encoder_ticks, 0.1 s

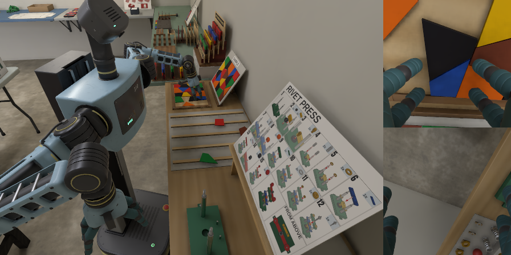R joints 110 113 -80 136 -74 115 163, 249 -402 229, 0 0 -100, 73 68 0, 112, tips 19 -66 131, 19 66 131, -19 66 131, -19 -66 131. L joints 94 133 -109 118 -103 64 102, 238 570 34, 22 10 -97, -41 91 0, 51, tips 18 34 131, 19 -33 131, -19 -33 131, -19 33 131. Torso joints 674. Base. Camera 486 -607 747, -18 75 -63, 97 23 0
3299,3329,1134,3600,1206,3356,3908,112,19,-66,131,19,66,131,-19,66,131,-19,-66,131,3122,3556,812,3394,877,2777,3211,51,18,34,131,19,-33,131,-19,-33,131,-19,33,131,674,0,0,2048

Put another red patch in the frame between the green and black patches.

3298,3328,1134,3599,1205,3356,3908,112,19,-66,131,19,66,131,-19,66,131,-19,-66,131,3122,3510,837,3422,869,2808,3287,69,18,43,131,19,-43,131,-19,-43,131,-19,43,131,674,0,0,2048
